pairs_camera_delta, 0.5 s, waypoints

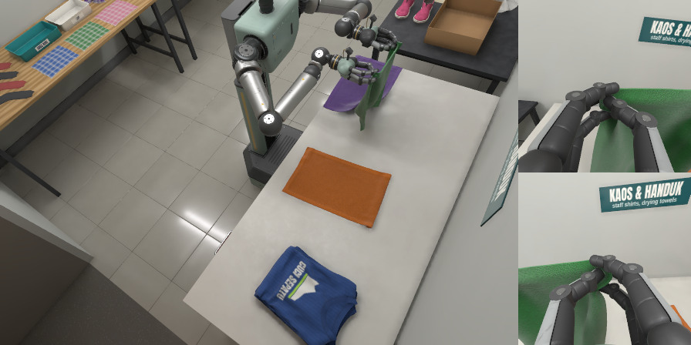R 453 -381 1333, 84 44 -31, -53 76 -38, 2, tips 0 -9 142, 23 -11 141, 0 11 149, -23 -7 141. L 568 -538 1421, 84 45 -31, -54 74 -39, 0, tips 0 7 143, 23 11 141, 0 -11 148, -23 7 141. Base. Camera 2266, -14 -52 -84

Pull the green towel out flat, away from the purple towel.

R: position x=-1 y=-1 z=-7 rotation rx=-0.5 ry=+1.2 rz=+0.0 grip=-2 thumb thumb_x=+0 thumb_y=+16 thumb_z=-9 index index_x=+0 index_y=-1 index_z=+0 middle middle_x=+0 middle_y=-18 middle_z=-8 ring ring_x=+0 ring_y=-2 ring_z=-1 | L: position x=+1 y=-3 z=-6 rotation rx=-0.3 ry=+0.5 rz=-0.1 grip=-1 thumb thumb_x=+0 thumb_y=-18 thumb_z=-10 index index_x=+0 index_y=+0 index_z=+0 middle middle_x=+0 middle_y=+18 middle_z=-8 ring ring_x=+0 ring_y=+0 ring_z=+0 | base forward=+0 left=+0 turn_left=+0.0
